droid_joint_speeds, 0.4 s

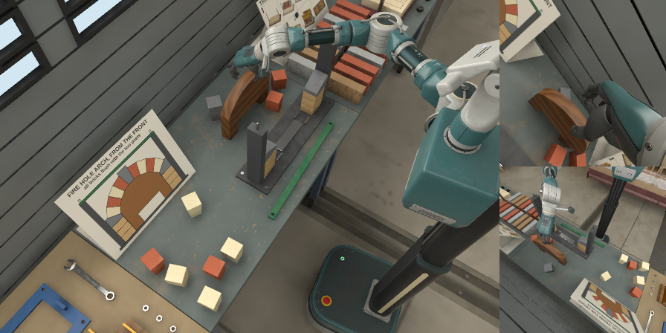R joints 80 44 -82 80 58 -60 29, 696 -221 284, 2 -15 -99, 99 17 0, 53, tips 15 13 124, 24 81 126, 6 81 125, -10 40 66, -21 39 60. Torso joints 877. Base. Camera 253 683 1369, 22 -46 -86, -90 -43 1

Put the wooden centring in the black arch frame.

[-0.03, -0.19, -0.05, -0.34, -0.35, -0.23, 0.53, 0.44, 0.000, 0.000, 0.000, 0.000, 0.000, 0.000, 0.000, 0.000, 0.000, 0.000, 0.000, 0.000, 0.000, 0.000, 0.000, 0.000, 0.000, 0.000, 0.000]
